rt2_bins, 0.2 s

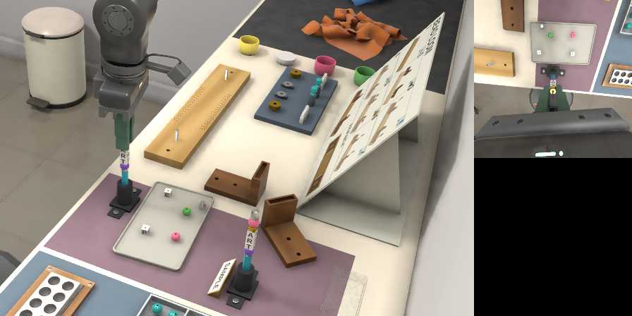R 522 -10 961, 0 0 -100, 11 -99 0, 12. Camera 849 -772 1571, -14 78 -61, 96 26 11

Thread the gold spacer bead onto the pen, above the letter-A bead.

0 128 128 128 128 128 128 195
